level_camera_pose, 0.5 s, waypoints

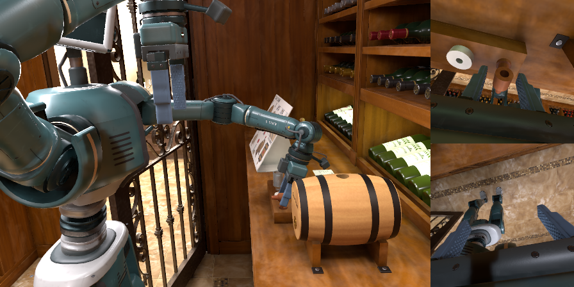R -71 82 532, 0 100 0, -8 0 -100, 110. L 174 434 953, -35 94 2, -7 0 -100, 48. Base. Camera 502, -2 26 97, 100 6 0
R482520383500600500492500400110 L543608488465594502493500400048 B500500500

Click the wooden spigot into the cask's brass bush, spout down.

L543608488466594501493499400000
